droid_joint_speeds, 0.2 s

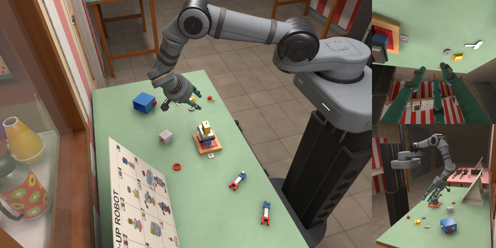R joints 10 15 72 86 -58 61 109, 425 -298 109, -52 -33 -79, 81 -50 -32, 48. Torso joints 914. Base. Camera 697 568 881, -18 -69 -71, -96 28 -3

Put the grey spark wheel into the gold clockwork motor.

[-0.11, 0.12, -0.12, 0.86, -1.22, -0.85, 0.80, 0.63, 0.000, 0.000, 0.000, 0.00]
